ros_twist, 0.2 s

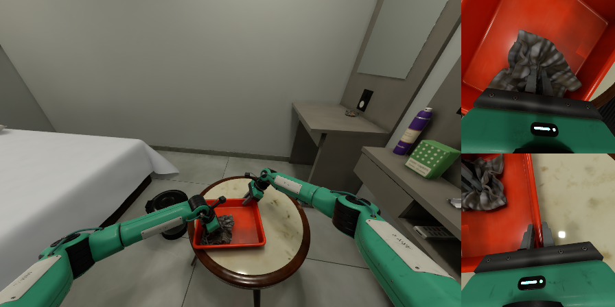R 732 -77 508, -5 57 -82, 100 5 -3, 17. L 581 49 496, 15 -38 -91, -92 -39 1, 9. Base. Head 0 32. Camera 144 0 1183, 85 0 -53, 0 -100 0

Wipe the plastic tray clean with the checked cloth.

right_twist: {linear: {x: 0.000, y: 0.000, z: 0.000}, angular: {x: 0.00, y: 0.00, z: 0.00}}
right_gripper: {position: 0.000}
left_twist: {linear: {x: -0.023, y: -0.185, z: 0.017}, angular: {x: -0.13, y: -0.08, z: 0.00}}
left_gripper: {position: 0.005}
cmd_vel: {linear: {x: 0.000, y: 0.000}, angular: {z: 0.00}}
head: {pan: 0.00, tilt: 0.00}
